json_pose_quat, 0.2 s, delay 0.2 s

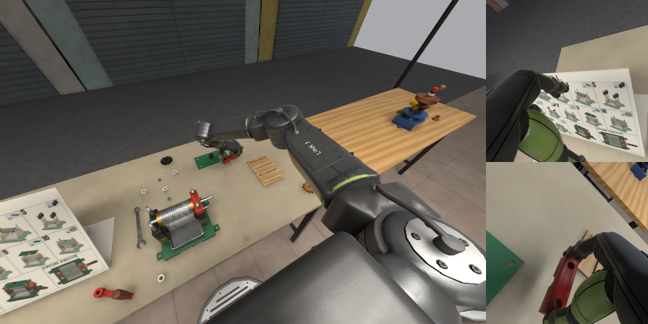R 604 -238 872, 0 0 -100, 15 -99 0, 78, tips 15 2 125, 24 96 127, 7 94 125, -10 43 56, -22 42 51. L 415 335 1152, 0 0 -100, -83 -56 0, 96, tips 15 10 123, 24 -103 125, 6 -104 125, -10 -40 66, -21 -40 59. Base. Head -28 47. Camera 96 -37 1422, 60 -32 -73, -47 -88 0
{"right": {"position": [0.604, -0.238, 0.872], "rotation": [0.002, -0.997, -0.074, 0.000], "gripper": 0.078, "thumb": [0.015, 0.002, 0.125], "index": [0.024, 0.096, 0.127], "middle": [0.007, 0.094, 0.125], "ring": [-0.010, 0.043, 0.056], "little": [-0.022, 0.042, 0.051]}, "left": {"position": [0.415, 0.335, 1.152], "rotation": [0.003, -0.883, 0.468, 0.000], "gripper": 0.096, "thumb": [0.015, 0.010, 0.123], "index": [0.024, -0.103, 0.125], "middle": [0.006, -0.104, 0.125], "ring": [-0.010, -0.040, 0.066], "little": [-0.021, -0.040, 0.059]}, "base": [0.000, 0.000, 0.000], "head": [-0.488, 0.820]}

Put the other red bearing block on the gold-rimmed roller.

{"right": {"position": [0.583, -0.139, 0.917], "rotation": [0.007, -0.959, -0.282, -0.004], "gripper": 0.063, "thumb": [0.017, 0.050, 0.118], "index": [0.023, 0.077, 0.129], "middle": [0.006, 0.067, 0.121]}, "left": {"position": [0.413, 0.336, 1.153], "rotation": [0.003, -0.883, 0.468, -0.001], "index": [0.023, -0.104, 0.124], "middle": [0.006, -0.105, 0.125], "ring": [-0.010, -0.040, 0.065]}, "base": [0.000, 0.000, 0.001]}
